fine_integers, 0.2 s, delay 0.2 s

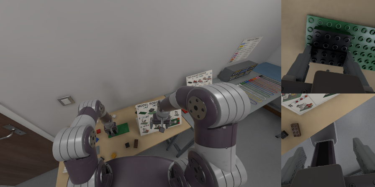R 325 -128 268, 0 0 -100, 0 -100 0, 94. L 396 244 29, 1 0 -100, 30 -95 0, 63. Base. Camera 24 0 867, 72 -1 -69, -1 -100 0
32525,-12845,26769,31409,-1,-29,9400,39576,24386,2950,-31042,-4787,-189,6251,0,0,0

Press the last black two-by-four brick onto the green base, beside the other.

32516,-12906,26764,31413,-1,-18,9400,39474,24363,1876,-31043,-4783,-176,5442,11,17,-4
